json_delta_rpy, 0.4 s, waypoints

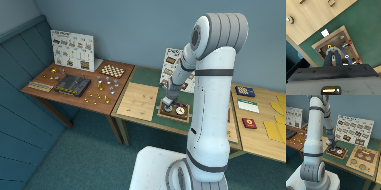R 474 95 58, 1 0 -100, 87 -50 1, 10. Base. Camera -3 166 764, 60 13 -79, 21 -98 0

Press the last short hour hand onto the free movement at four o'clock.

{"arm": {"position": {"x": 0.1, "y": 0.0, "z": 2.8}, "grip": 0.00}}
